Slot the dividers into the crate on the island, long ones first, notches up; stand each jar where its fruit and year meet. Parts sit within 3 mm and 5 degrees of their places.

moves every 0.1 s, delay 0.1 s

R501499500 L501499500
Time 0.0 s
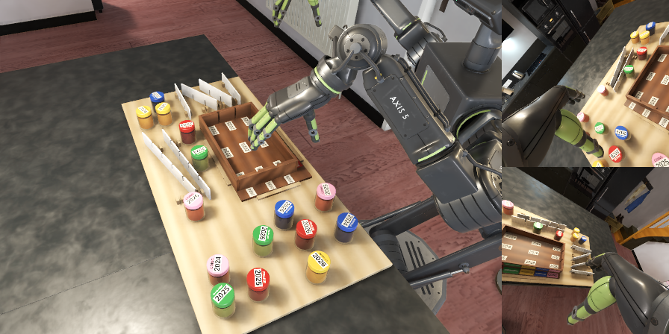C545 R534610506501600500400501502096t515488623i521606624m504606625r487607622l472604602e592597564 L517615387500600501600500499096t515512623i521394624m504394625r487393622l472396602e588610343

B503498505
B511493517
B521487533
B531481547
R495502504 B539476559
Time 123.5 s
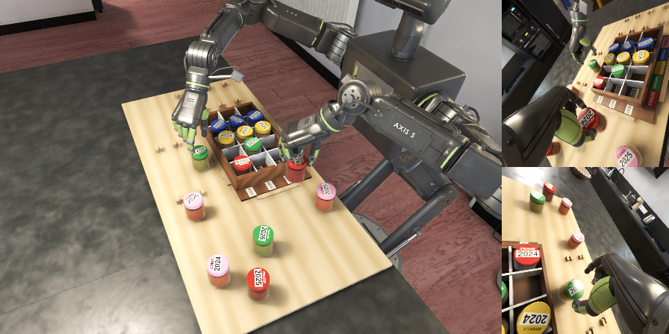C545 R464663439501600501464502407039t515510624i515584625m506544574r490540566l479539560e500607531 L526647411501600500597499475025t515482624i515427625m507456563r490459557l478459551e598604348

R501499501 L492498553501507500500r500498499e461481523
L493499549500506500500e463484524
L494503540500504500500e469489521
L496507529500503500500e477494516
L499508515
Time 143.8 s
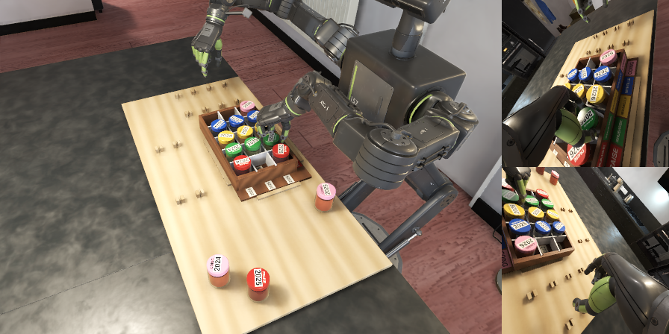C545 R469655520502600500448501414036t515512624i515581625m506544574r490540566l479539560e533628588 L516670451501600500593500464028t515483624i515424625m507455562r490458556l478458551e561613368

Lt500506500i500493500m500501505r500501504l500502503
Lt500504500i500495500m500502507l500501504
L501499500i500498500m500502508r500501507l501502506
L501498500m500500506l501501502
L501493500m500499505r500500504l501502503
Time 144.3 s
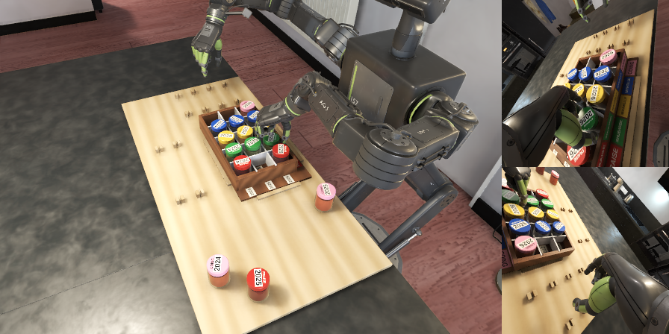C545 R469655520502600500448501414036t515512624i515581625m506544574r490540566l479539560e533628588 L516670451501600500593499465035t515488624i515418625m507457571r490460563l478460556e561613368

L502486499r500500502l501501503
L504476496500502500500t500499500r500500502
L507471490500504500500t500502500i500498500r500500502
L515479478500510500500l500500501
L523491467500515500500
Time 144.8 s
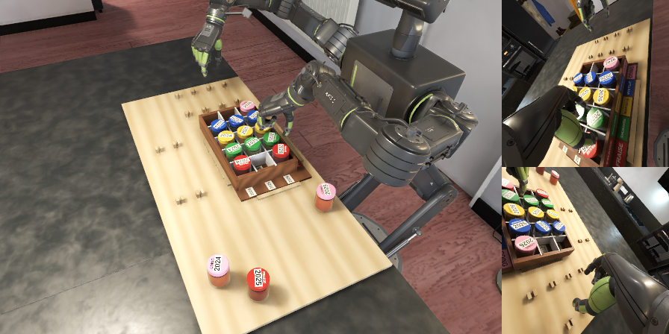C545 R469655520502600500448501414036t515512624i515581625m506544574r490540566l479539560e533628588 L519660447501600500591499458038t515489624i515417625m507456574r490460566l479461559e567609363

L527499461500518500500e543515463
L528502459500518500500
L529503460500518500500
L528502461500519500500
L527502461499519500500
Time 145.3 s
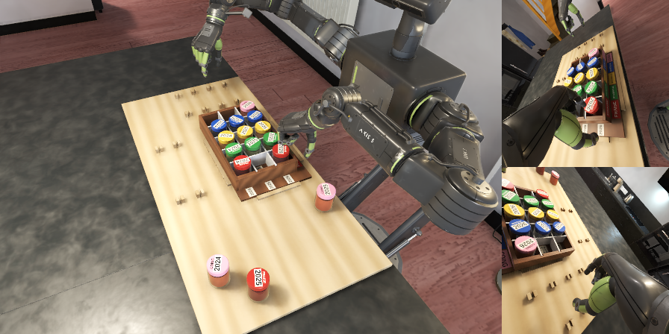C545 R469655520502600500448501414036t515512624i515581625m506544574r490540566l479539560e533628587 L533660426500600501572501430039t515490624i515416625m507456574r490460566l479461560e592620345

L527503461499519499500
L526502463500518499500
L524502466500516500500
L520502471499514500500
L516501477499511499500
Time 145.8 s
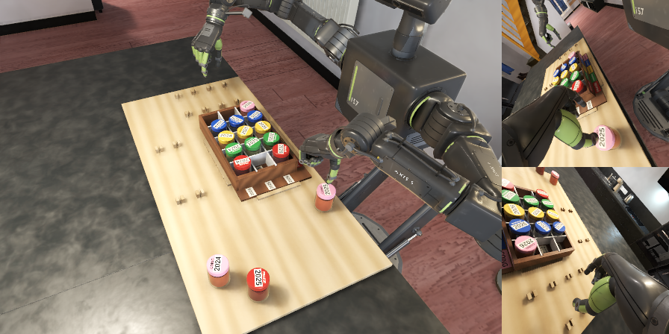C545 R469655520502600500448501414036t515512624i515581625m506544574r490540566l479539560e533628588 L544661409499600501550501413039t515490624i515416625m507456574r490460566l479461560e610628340

L511500485500507499500e513500500
L506500491500504500500
L503499496
hold
hold
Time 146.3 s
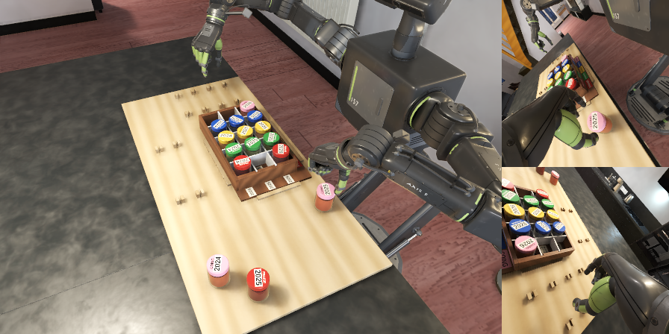C545 R469655520502600500448501414036t515512624i515581625m506544574r490540566l479539560e533628587 L548662403500600501541501409039t515490624i515416625m507456574r490460566l479461560e618629340

hold
L501504499500501500500
L500509499
L500516499
L501520499t501494500i500505500
L501517500
